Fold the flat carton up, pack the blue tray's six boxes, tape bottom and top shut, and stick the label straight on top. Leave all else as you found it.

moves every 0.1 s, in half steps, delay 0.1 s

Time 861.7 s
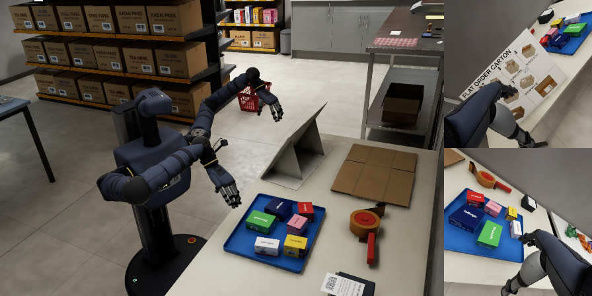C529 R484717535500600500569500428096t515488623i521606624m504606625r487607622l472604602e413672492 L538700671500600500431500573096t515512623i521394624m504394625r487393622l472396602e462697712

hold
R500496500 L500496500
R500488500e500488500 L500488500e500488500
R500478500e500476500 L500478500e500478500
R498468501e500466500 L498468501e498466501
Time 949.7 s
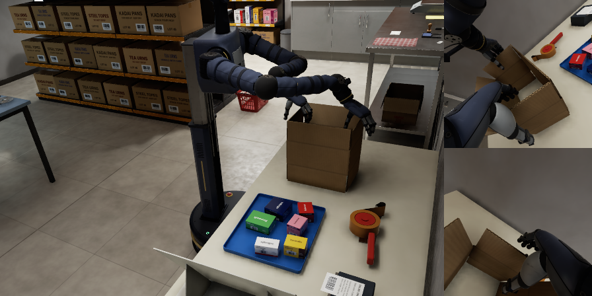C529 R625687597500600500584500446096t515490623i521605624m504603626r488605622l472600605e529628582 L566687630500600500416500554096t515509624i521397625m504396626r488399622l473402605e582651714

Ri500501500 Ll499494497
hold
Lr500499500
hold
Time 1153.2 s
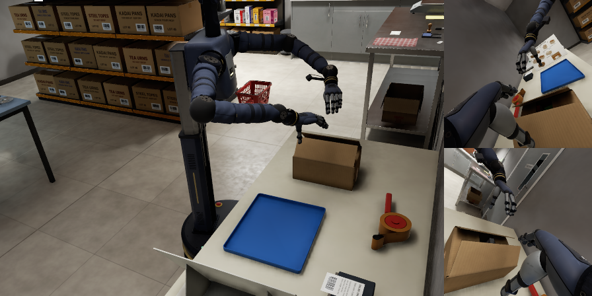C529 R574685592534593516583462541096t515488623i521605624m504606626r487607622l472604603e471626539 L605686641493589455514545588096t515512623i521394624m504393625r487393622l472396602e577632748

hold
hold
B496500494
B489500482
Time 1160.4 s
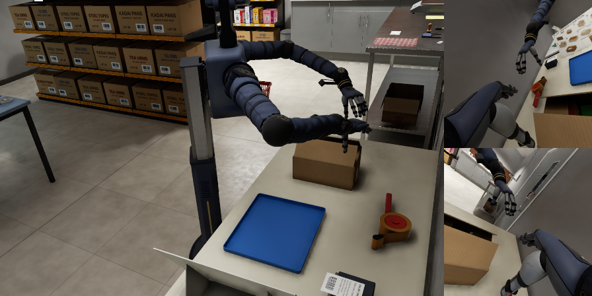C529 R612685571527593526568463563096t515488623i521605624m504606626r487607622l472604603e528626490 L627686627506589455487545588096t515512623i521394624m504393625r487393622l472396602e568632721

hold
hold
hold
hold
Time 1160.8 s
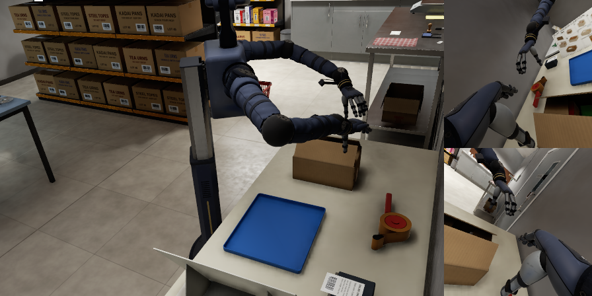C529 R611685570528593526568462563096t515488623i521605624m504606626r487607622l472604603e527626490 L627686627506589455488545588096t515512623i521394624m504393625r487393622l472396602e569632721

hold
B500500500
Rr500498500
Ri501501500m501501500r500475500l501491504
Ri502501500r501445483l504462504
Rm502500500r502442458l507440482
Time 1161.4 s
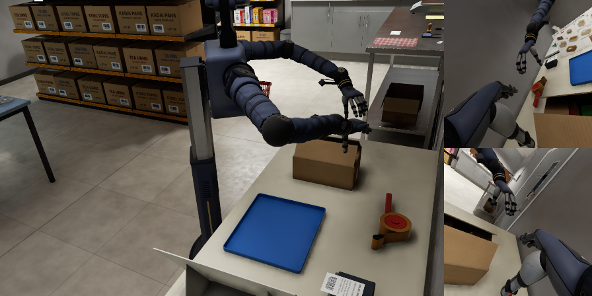C529 R611685570528593526568462563096t515488623i522606624m505606626r487588622l473596607e527626490 L627686627506589455488545588096t515512623i521394624m504393625r487393622l472396602e569632721

Ri502500500r502465448l505451455
Rl503480455
Rl500498479
Rr500501497l501500496
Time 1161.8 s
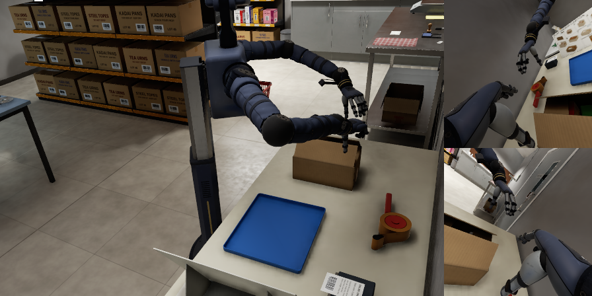C529 R611685570528593526568462563096t515488623i524604625m506606626r489540569l479539564e527626490 L627686627506589455488545588096t515512623i521394624m504393625r487393622l472396602e569632721

R503506497501504502500t500505501i500495500m500495499r501500498l500500497 L497502499502502499500
R518528485498518507500t500512502i500488501m500488500 L490510491508510499500
R530550472498532511500t500513501i500490500m500488500r500500499 L485520482514518497500
R542564463497542514500t500512500i500494498m500488500 L484526478518522496500
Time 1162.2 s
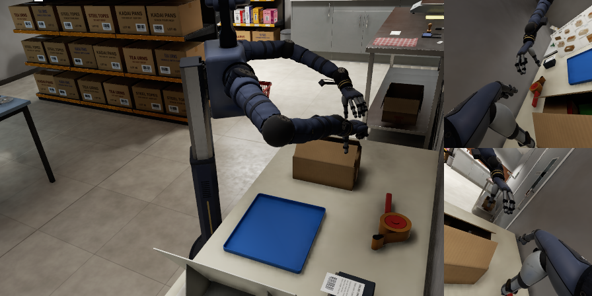C529 R614689568526594522574465557084t515496625i524594627m506597625r490540566l478539560e529629491 L626688626505591458492542590096t515512623i521394624m504393625r487393622l472396602e570631718

R546570458497548516500t500510500i500493499m500488500e523552517 L480528475520524497500
R548572457497550516500t500512500i500489500m500488500 L478528476520524497500
R548574457495552517500t500512500i500488500m500488500 L476530475520526497500
R550574456495552517500t500510500i500489500m500495500 L477528477520526497500
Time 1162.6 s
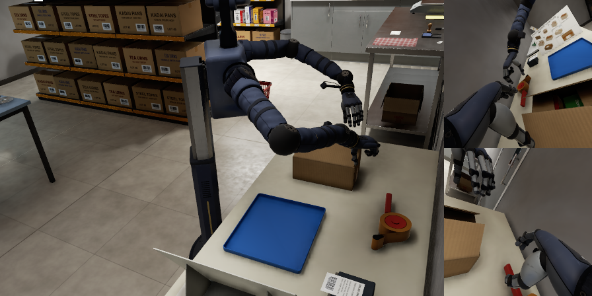C529 R623705559521597512593477528056t515511625i524583626m506582625r490540566l478539560e535641495 L621694621501596471510528595096t515512623i521394624m504393625r487393622l472396602e575628708

R550576456496552518500t500502500i500495500m500495500 L477528477522526496500
R550576456496550518500t500502500i500497500m500496500 L476530475522526496500
R548576457496550518500i500498500m500498500l501500500 L475530473522526496500
R548576457495550517500t500512498i499493499m500495498r500500498l501501498 L478530474520526497500
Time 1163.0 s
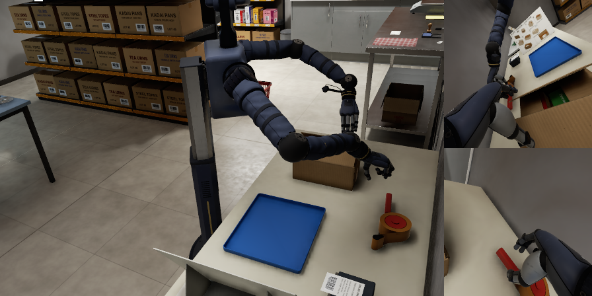C529 R634721549510599504599490491043t515517625i524575625m506575625r490540566l478539560e544652504 L616701616499599487530513595096t515512623i521394624m504393625r487393622l472396602e578627696

R550574456495550517500t500504499i500498499m500497499r500500499l501500500 L476530475520526497500
R538554469496538512500t500499500i500502500m500501500r500500501 L481522483516518496500
R517524488498518505500m500502501r500500501l500500501 L493508492
hold
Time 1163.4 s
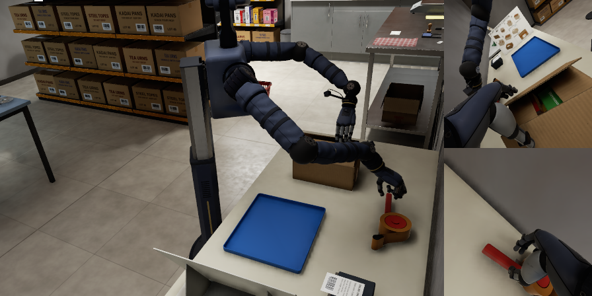C529 R643735541500600501592500462037t515521624i523573625m506574625r490540566l479539559e552659514 L612706612500600500544500590096t515512623i521394624m504393625r487393622l472396602e579626687

L496498501500500500500
hold
hold
L502502499
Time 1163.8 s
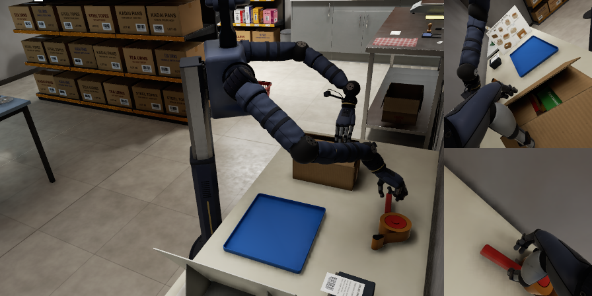C529 R642735541500600500592500461039t515520624i523574625m506574625r490540566l479539560e552659515 L612706612500600500544500590096t515512623i521394624m504393625r487393622l472396602e579626687

R502500499 L503502501
hold
hold
hold
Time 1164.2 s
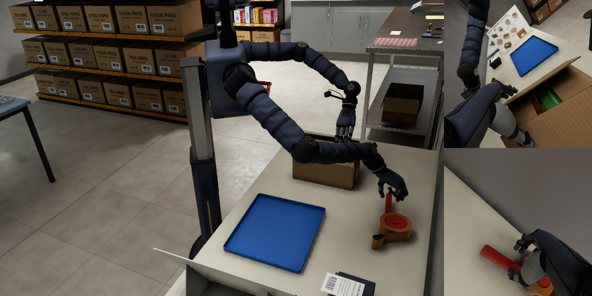C529 R643735541500600500592500461039t515520624i523574625m506574625r490540566l479539560e552659515 L612706612500600500544500590096t515512623i521394624m504393625r487393622l472396602e579627687

R501502502 L500502500i500501500m500502500r500501500l500501500
R501514502 L500512500t500492501i500509501m500510500r500509500l500507504
R499526503e508506510 L500524500t500489501i500513501m500513500r500511500l500508504
R499530503 L499530503t500487501i500513501m500513501r500511500
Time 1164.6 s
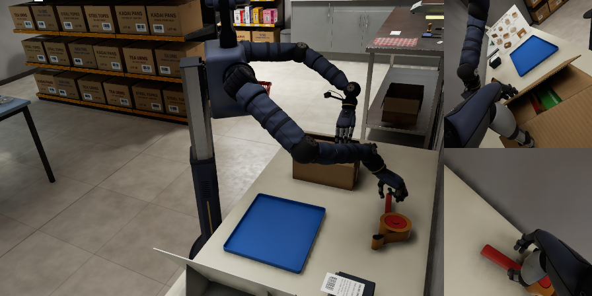C529 R643738541500600500592500461039t515520624i523574625m506574625r490540566l479539560e553660516 L612709612500600500544500590087t515504624i521403625m504403625r487402622l472402605e579628686

R501528504 L501532502t500497501i500500501m500499501r500505500l500503502
R501528502 L501532502t500497502i500498501m500496501
R500524500 L498536501t500495501i500503500m500501500r500501500l500503501
R500520500 L498538501t501493500i500507500m500505500r500505500l500504502
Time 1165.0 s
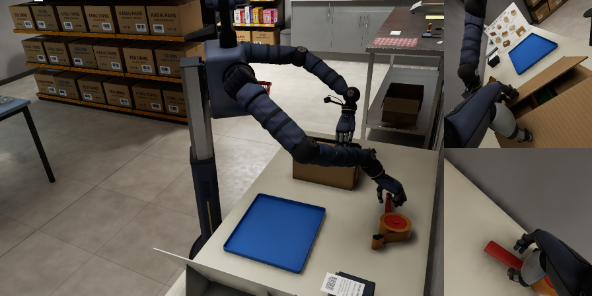C529 R643744542500600500592500461039t515520624i523574625m506574625r490540566l479539560e553662518 L612715612500600500544500590079t515499626i521406626m504404626r487407622l473407608e579633684

R500520500 L500540500t501494500r500503500l500501500
R500522500 L501540502t501495500l500499500
R500520500 L499540503t500494500i500502500m500501500
R503514501 L498530501t500494499i500503500m500501500
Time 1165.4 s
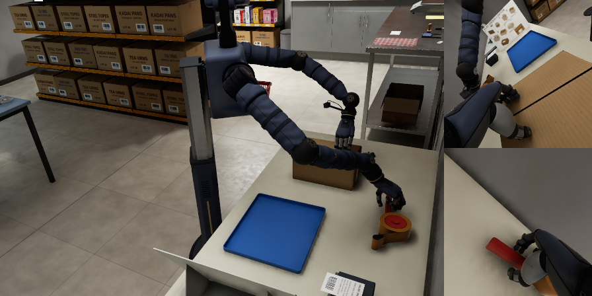C529 R642748542500600500592500461039t515520624i523574625m506574625r490540566l479539560e554664520 L612721612500600500544500590067t515492626i521411626m504409625r487410622l472408608e578638682

R502506499 Lt500493499i500504500m500502500
Lt501490499i500506500m500503500
Lt501487499i500508500m500505500
Rt500505500i500496500m500496500 L499516503t501486499m500505500
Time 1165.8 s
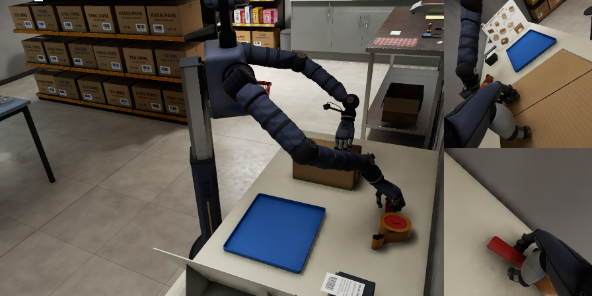C529 R642748542500600500592500461039t515520624i523574625m506574625r490540566l479539560e554665521 L612722612500600500544500590063t515490624i521412626m504411625r487410622l473408608e578638682

Rm500495500 Lt500493500i500505500m500503500
Rt500505500i500496500m500495500 Lt500498500i500503500m500500501
Rt500504500i500496500m500495500 Lt500501500i500502500m500499500
Rt500504500i500496500m500495500 Lt500503500i500501500
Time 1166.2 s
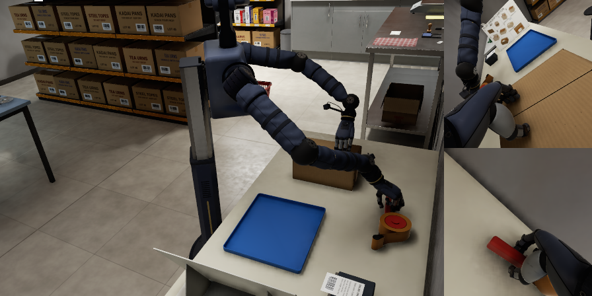C529 R642748542500600500592500461029t515525624i523570625m506569625r490540566l479539560e554665521 L612722612500600500544500590059t515487624i521413626m504414625r487410622l473408608e578638682

Rt500504500i500496500m500495500 Lt500504500m500498500
Rt499504500i500496500m500495500 Lt500505500i500499500
Rt499504500i500496500m501500500
Rt500499500i500495500m500501500 Lt500506501
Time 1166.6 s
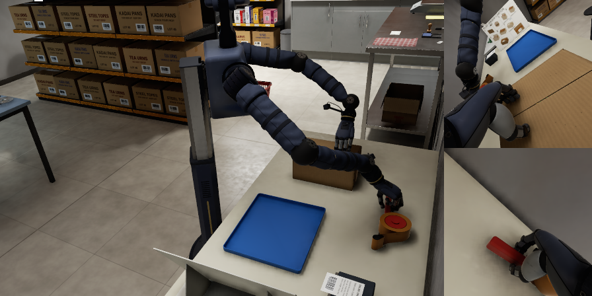C529 R642748542501600500592500461020t515529625i524564625m506564626r490540566l479539560e554665521 L612722612500600500544500590060t515488624i521413626m504413625r487410622l473408608e578638682

Rt500501500i500499500m500498500
Rt501509497i499497498m499494498r500500499l500500499
Rt501517495i499494498m499491497r500500497l500500497 Lt500507500
Rt502521493i499491497m499490496l501500497
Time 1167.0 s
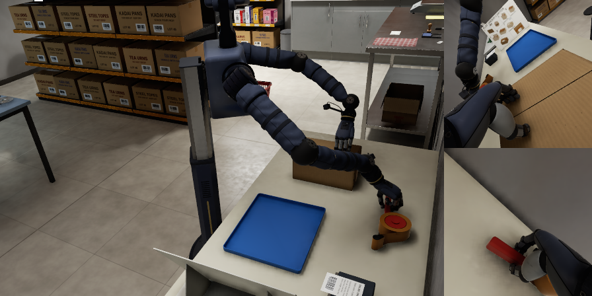C529 R642748542500600500592500461018t515531624i523563625m506563625r490540565l478539558e554665521 L612722612500600500544500590060t515488625i521413626m504412625r487410622l473408608e578638682

Rt502519494m500490496r500500497
Rr500500497l501501498
Rl501500498
Rr500500497l500500498
hold
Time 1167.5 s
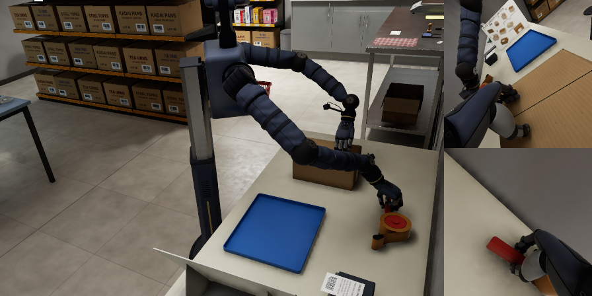C529 R642748542500600500592500461017t515531624i524563625m507563625r490540560l479540554e554665521 L612722612500600500544500590060t515488625i521413626m504412625r487410622l473408608e578638682

Rr500501497l500500498
hold
R504502501r500501498l500501498
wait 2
Rr499501499l500501499
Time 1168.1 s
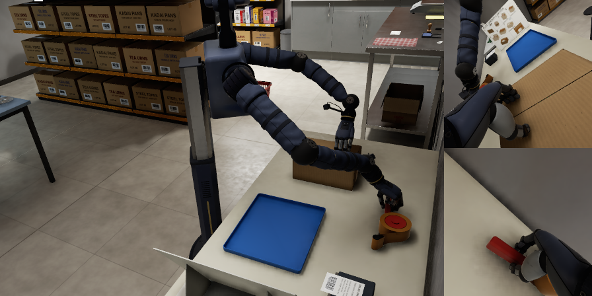C529 R643748542500600500592500461017t515531624i524563625m507563625r490541557l478541552e554665521 L612722612500600500544500590060t515488625i521413626m504412625r487410622l473408608e578638682

hold
R501480497
R498446490499500503500r500502499
R496418482496500501500
R493408481496500501500e490452455
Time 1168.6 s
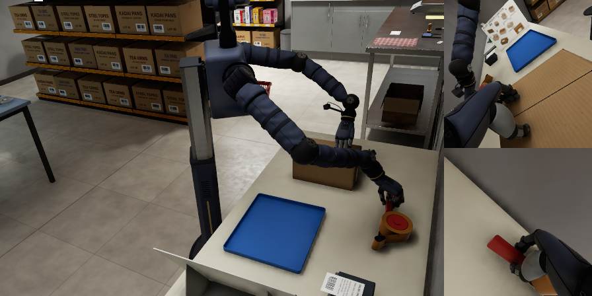C529 R642738540500600499592500461017t515532624i524563625m507564626r490543556l478542551e552660515 L612722612500600500544500590060t515488625i521413626m504412625r487410622l473408608e578638682

R492410477494500502500
R492414473493500505500m499488494
R491416469491500505500
R488416466489500504500
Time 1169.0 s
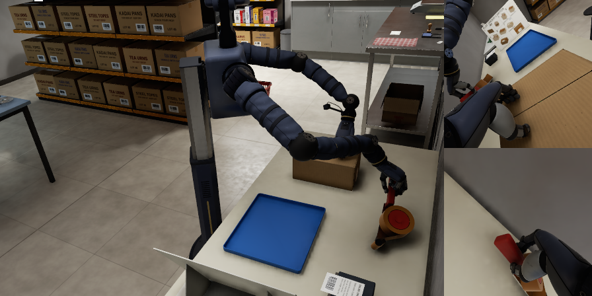C529 R639720534498600494592500461017t515532624i524563625m507565626r490543556l478541551e549651507 L612722612500600500544500590061t515488625i521413626m504412625r487410622l473408608e578638682

R484422461487500505500
R484426455484500508500
R482432451478500510500
R481436447472500512500
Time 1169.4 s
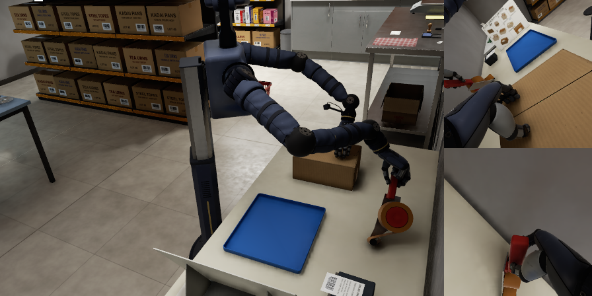C529 R635704523493598482592500461017t515531624i524563625m507565626r490543556l478541551e546643502 L612722612500600500544500590061t515488625i521413626m504412625r487410622l473408608e578638682

R482436451472500512500e498468488
R486432461476500511500e498464488
R490444474484502508500e500476494
R496470489
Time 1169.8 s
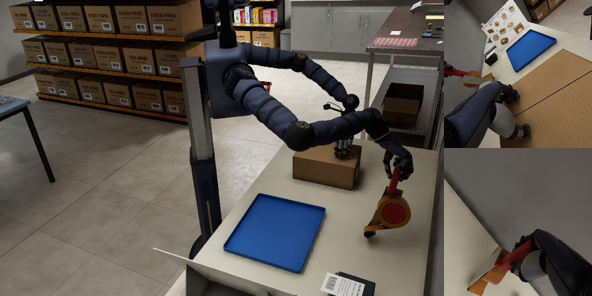C529 R631690514486593467592500461017t517531624i524563625m506563625r490543556l478541551e545637499 L612722612500600500544500590061t515488625i521413626m504412625r487410622l473408608e578638682

R502494499496500501500t499518494
hold
R503500503
hold
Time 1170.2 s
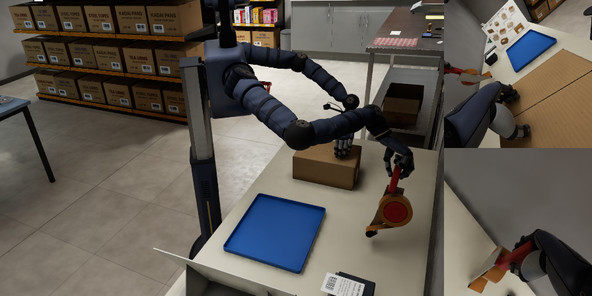C529 R631689513486593466592500461017t517531624i524563625m506563625r490543556l478541551e545637499 L612722612500600500544500590061t515489624i521413626m504412625r487410622l473408608e578638682

Rt497518494
R498470507501488502500t499527489i498487496m499485493
R493420517502470506500t499531487i498486495m499483492
R483388534505454509500i498485495m499482491
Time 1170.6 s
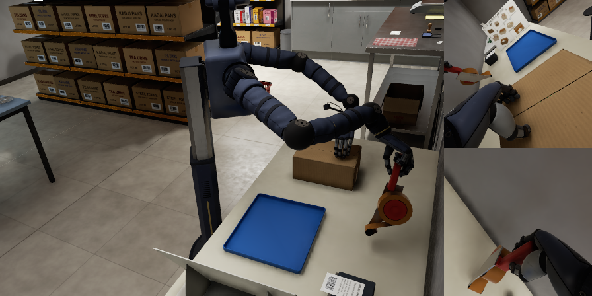C529 R630682515488593465596502471016t517531624i524563625m506563625r490543556l478541551e543634497 L612722612500600500544500590062t516489624i521413626m504412625r487410622l473408608e578638682

R470394551506444511500t500531486
R459420570506442511500
R450450586506442511500
R444472599506440511500
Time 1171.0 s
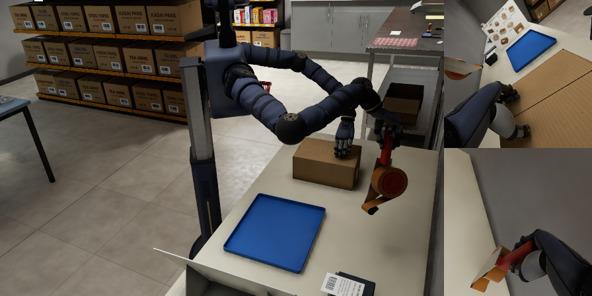C529 R621664529496594466599509513016t516532624i524562625m507563625r490543556l478541551e537627493 L612722612500600500544500590062t515489624i521413626m504412625r487410622l473408608e578638682

R440486605506440511500
R438494610506442511500
R434500611507442512500e507494502
R435500613509440512500
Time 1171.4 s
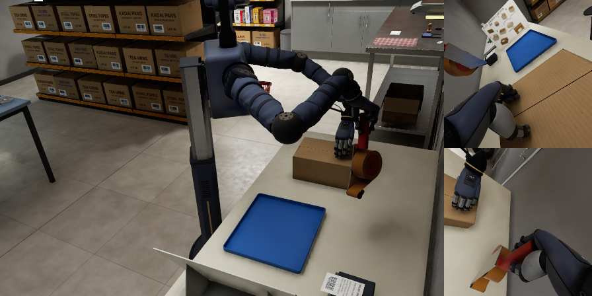C529 R607663552504595469583514554016t516532624i524562625m507563625r490543556l478541551e536626493 L612722612500600500544500590062t515489624i521413626m504412625r487410622l473408608e578638682

R436500612509440512500
R438500612507442512500
R441500613507442512500
R443500614509440512500
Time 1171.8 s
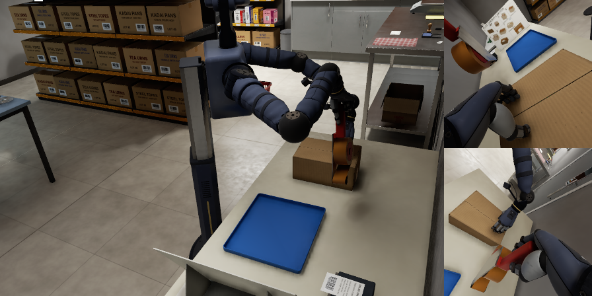C529 R595662572508597476555516582016t516532624i524562625m507563625r490543556l478541551e541627495 L612722612500600500544500590062t515489624i521413626m504412625r487410622l473408608e578638682

R446500615509440512500
R445500613506442511500
R439500614506442511500
R432500612507442512500e577520576
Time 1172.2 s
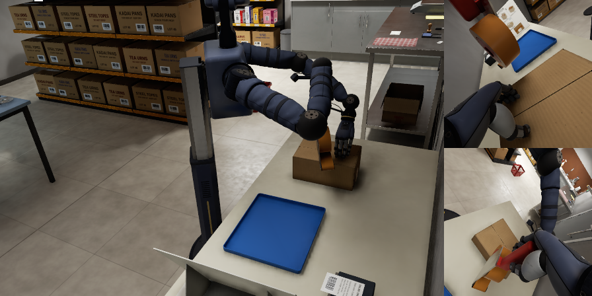C529 R581663600509598485507514599016t516532624i524562625m507563625r490543556l478541551e560634509 L612722612500600500544500590062t515489624i521413626m504412625r487410622l473408608e578638682

R424498608509440512500e573516584
R426498606508440510500e570518594
R432500606506442511500e567522610
R440498605506442511500e559520617
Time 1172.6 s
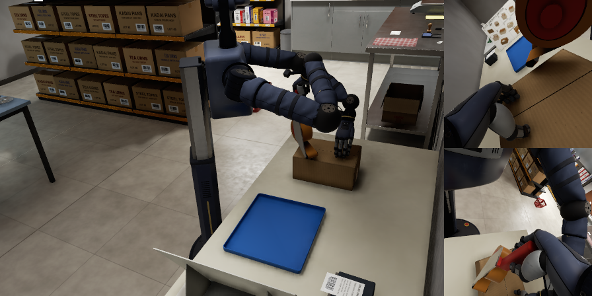C529 R564663623506600493463509592016t515532624i524562625m507563625r490543556l478541551e575637530 L612722612500600500544500590062t515489624i521413626m504412625r487410622l473408608e578638682

R446498598508442510500e546518615
R454498585509442512500
R461500569507442512500
R477512549508446510500
